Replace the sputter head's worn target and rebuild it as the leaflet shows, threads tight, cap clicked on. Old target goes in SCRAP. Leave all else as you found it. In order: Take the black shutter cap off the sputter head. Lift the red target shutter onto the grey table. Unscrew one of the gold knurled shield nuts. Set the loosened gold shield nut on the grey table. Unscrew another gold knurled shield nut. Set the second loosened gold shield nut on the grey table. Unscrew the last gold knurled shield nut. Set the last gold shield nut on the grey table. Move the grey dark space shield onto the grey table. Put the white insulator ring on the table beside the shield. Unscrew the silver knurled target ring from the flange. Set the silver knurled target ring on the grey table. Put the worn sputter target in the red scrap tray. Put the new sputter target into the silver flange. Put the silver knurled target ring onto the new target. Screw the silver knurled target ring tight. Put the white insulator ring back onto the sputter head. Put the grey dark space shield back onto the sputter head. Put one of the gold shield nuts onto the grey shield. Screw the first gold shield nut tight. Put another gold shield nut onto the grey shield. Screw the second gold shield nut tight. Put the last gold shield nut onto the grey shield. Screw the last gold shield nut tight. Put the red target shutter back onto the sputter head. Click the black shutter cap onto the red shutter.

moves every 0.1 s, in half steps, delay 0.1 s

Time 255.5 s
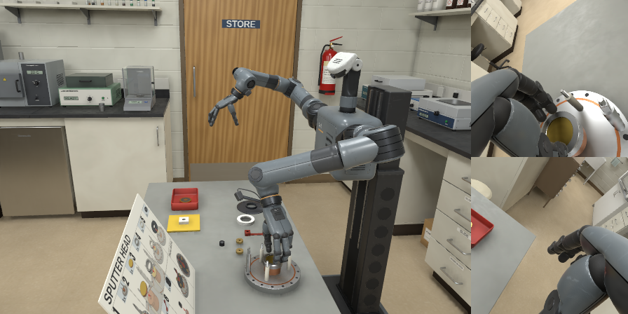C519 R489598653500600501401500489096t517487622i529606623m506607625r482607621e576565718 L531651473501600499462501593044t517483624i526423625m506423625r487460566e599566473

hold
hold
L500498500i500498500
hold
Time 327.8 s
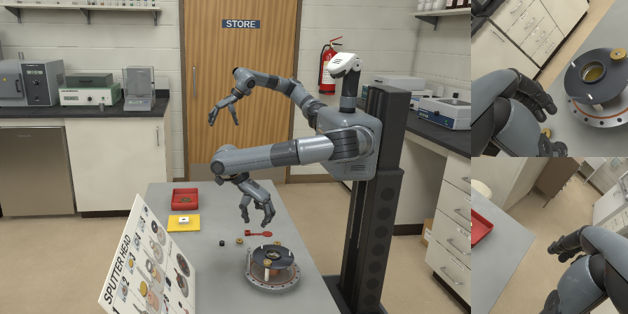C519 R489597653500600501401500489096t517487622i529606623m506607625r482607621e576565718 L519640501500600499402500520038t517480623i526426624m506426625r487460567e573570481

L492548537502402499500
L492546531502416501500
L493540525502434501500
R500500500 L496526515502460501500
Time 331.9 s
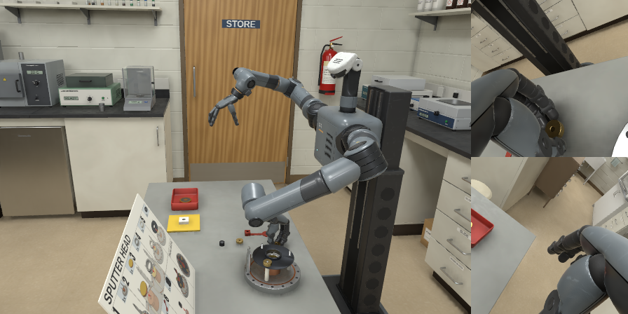C519 R489598653500600501401500489096t517487622i529606623m506607625r482607621e576565718 L539667512500600500421500438020t517475624i525437625m506440625r487460567e589578473

Lt500497500i500501500m500501500
Lt501491498i500503499m500503498r500500499
Lt501485496i500505498m500505497r500500497
Lt502481494i499507497m500507496
Lr500500497
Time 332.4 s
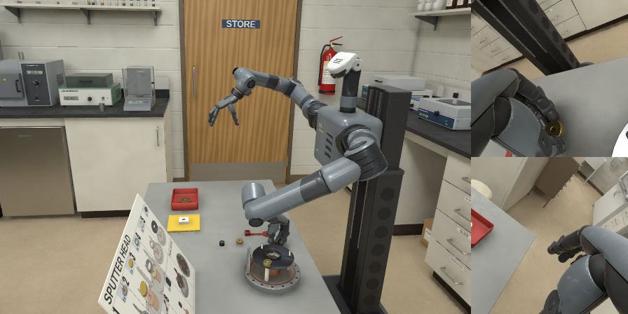C519 R489598653500600501401500489096t517487622i529606623m506607625r482607621e576565718 L539667512500600500421500438017t517473624i525438625m506442625r487460566e589578473

L502504501t502482495i499509498m500508497r500500497
L502498501i499509498r500500497
L502492501r500500497
L502482501
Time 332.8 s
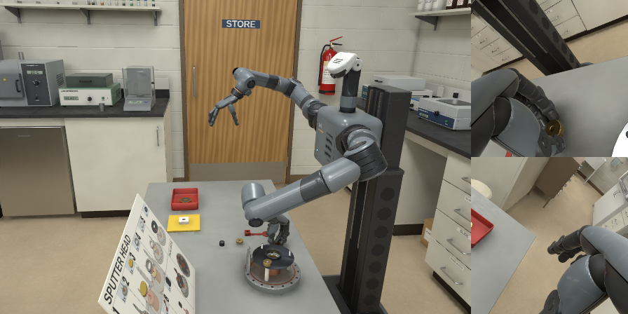C519 R489598653500600501401500489096t517487622i529606623m506607625r482607621e576565718 L539667512500600500421500438015t517472624i525438625m506443625r487460562e589578473

L502472501i499510497r500500497
L500466500
L500472500
Lr500499498
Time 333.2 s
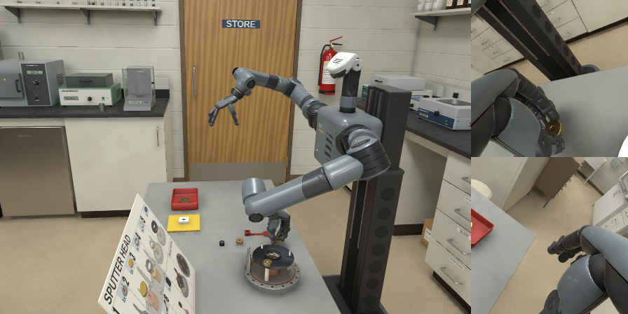C519 R489598653500600501401500489096t517487622i529606623m506607625r482607621e576565718 L539661512500600500421500438015t517472624i525438625m506442625r487460559e590576473

hold
hold
L500480492500478500500r500498499
L503456482500452500500
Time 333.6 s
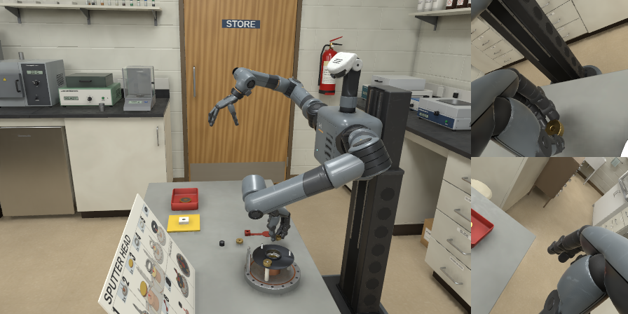C519 R489598653500600501401500489096t517487622i529606623m506607625r482607621e576565718 L539660512500600500421500438015t517472624i525438625m506442625r487459557e591575473

L505440474500430500500
L504434470500416500500
L503434466502408499500
L504442462502406499500
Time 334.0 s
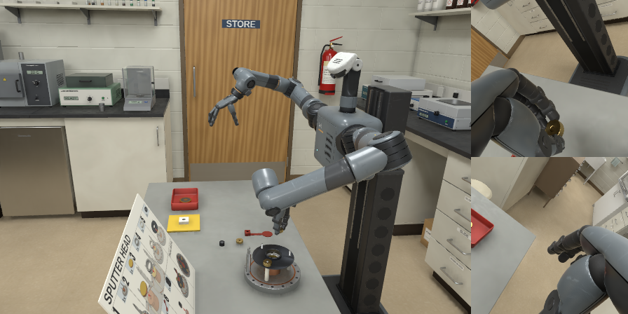C519 R489598653500600501401500489096t517487622i529606623m506607625r482607621e576565718 L540648507500600500460500409015t517472624i525438625m506443625r486457556e606569472

L507456452500404500500e602476521
L507468444500406500500e597482526
L506480438502406501500
L508492432500406500500
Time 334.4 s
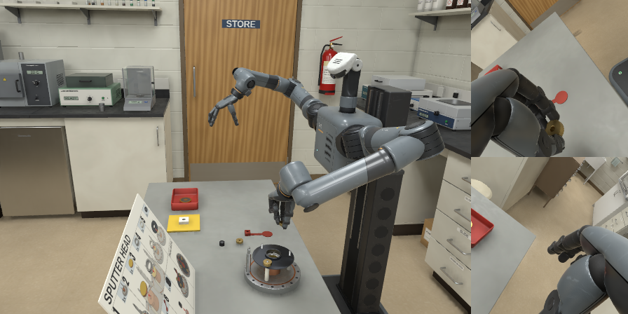C519 R489598653500600501401500489096t517487622i529606623m506607625r482607621e576565718 L541638497501600500530500405015t517472624i525438625m506443625r486457556e627563476

L508498430500406500500
L509504428500408500500
L507516434499418502500
L505528443498434501500e518486517
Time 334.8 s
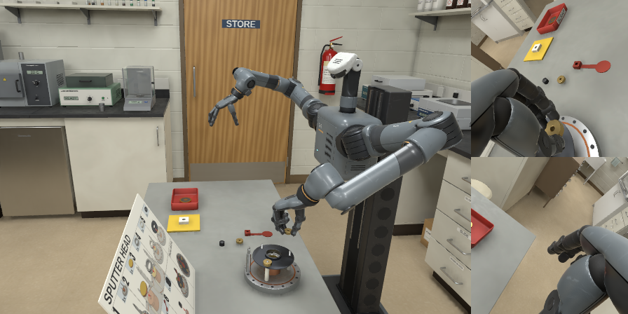C519 R489598653500600501401500489096t517487622i529606623m506607625r482607621e576565718 L542638482501600501585499447015t517472624i525438625m506443625r486457556e641558484

L503534466498462499500e503498503
L501534488
L501522498
L499508502
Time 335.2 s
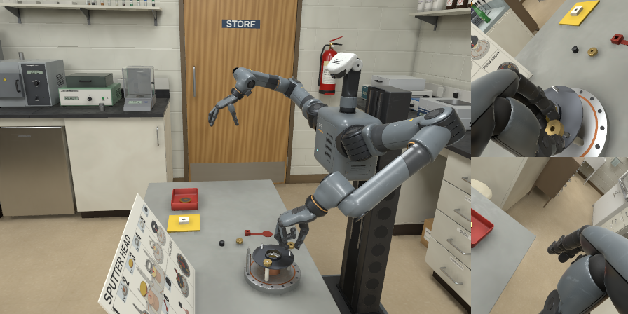C519 R489598653500600501401500489096t517487622i529606623m506607625r482607621e576565718 L543644475501600501597499477015t517472624i525438625m506443625r486457556e642557485

hold
L499500502500500500500
hold
L499502502
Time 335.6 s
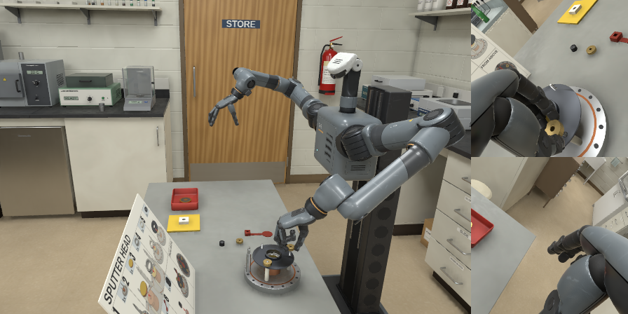C519 R489598653500600501401500489096t517487622i529606623m506607625r482607621e576565718 L543645475501600500597499476015t517472624i525438625m506443625r486457556e642557485

L499502504498500501500
L499502502
L500504500500500500500
L500506500
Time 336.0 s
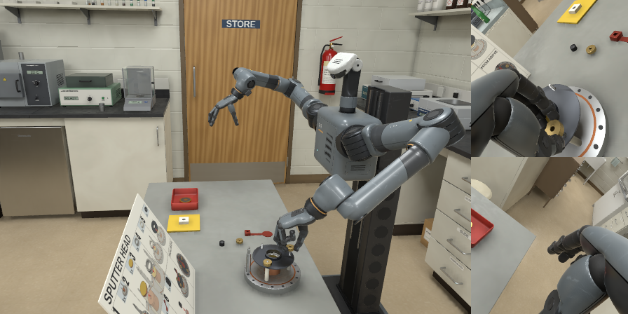C519 R489598653500600501401500489096t517487622i529606623m506607625r482607621e576565718 L543646475500600500597500476015t517472624i525438625m506443625r486457556e642557485

L500506500
hold
L500500500
hold
hold
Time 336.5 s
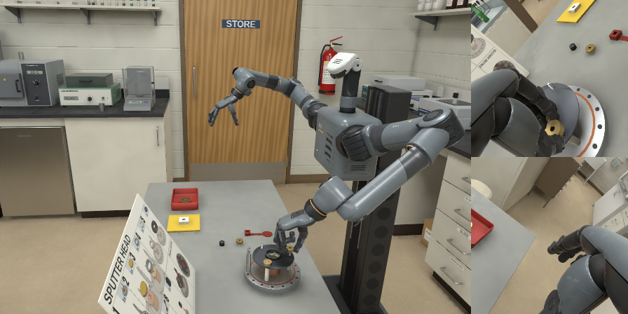C519 R489598653500600501401500489096t517487622i529606623m506607625r482607621e576565718 L543647475500600500597500476015t517472624i525438625m506443625r486457556e641558485

L500506500t501485496
L500510500t501486497i499509497m500507497
L500510500t501487497
L500508500i499508497m500506497
L500506500500510500500
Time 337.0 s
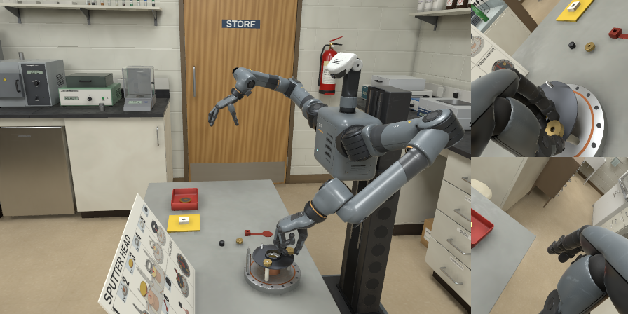C519 R489598653500600501401500489096t517487622i529606623m506607625r482607621e576565718 L542649475500600500597500476016t516473624i525439625m506443625r486457556e641558484

L500504500500522500500t501487497i499507498
L501502498500540500500m500505498
L502502499500558500500
L500502500500578500500
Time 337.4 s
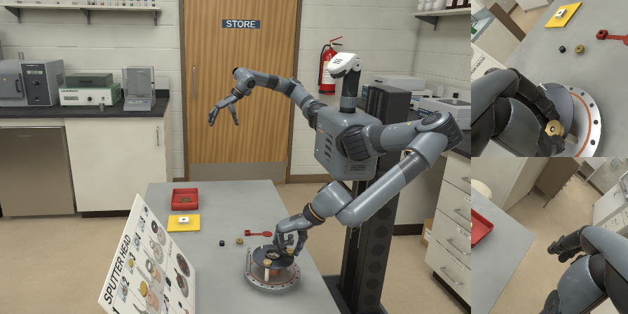C519 R489598653500600501401500489096t517487622i529606623m506607625r482607621e576565718 L543649475500600500592500460016t517472624i525438625m506443625r486457556e639560482

L500502500500596500500t501488497
L500500500498602499500
L502500501498604499500
L502500501498604499500
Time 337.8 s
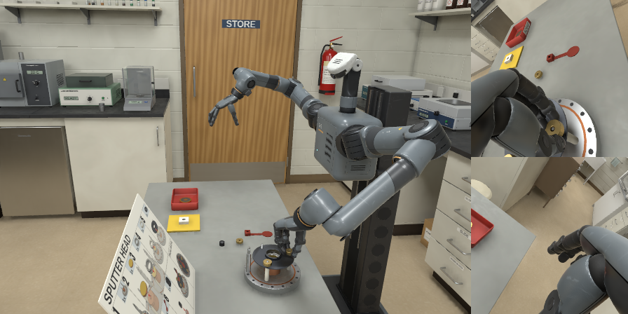C519 R489598653500600501401500489096t517487622i529606623m506607625r482607621e576565718 L543649475500600500548500412016t517472624i525438625m506443625r486457556e627564476

L502500501498604499500
L502500501499604498500
L502500501499604498500
L502500501496604499500e438506500
